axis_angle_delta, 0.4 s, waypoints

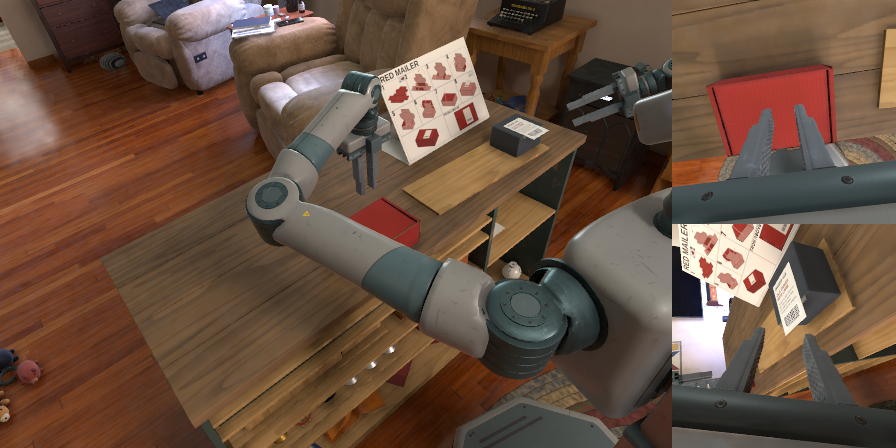R 668 -516 151, 49 73 -47, -26 -39 -89, 48. L 642 192 181, 2 1 -100, 25 -97 0, 27. Base. Camera -177 561 863, 71 -24 -66, -40 -91 -10

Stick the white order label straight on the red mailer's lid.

right position: 1.6 2.2 -4.1; rotation: 0.83 -0.56 0.05 13.4; gripper: 4.3
left position: -0.1 -0.1 0.1; rotation: 0.25 -0.85 -0.47 0.1
base: 0.0 0.0 0.0
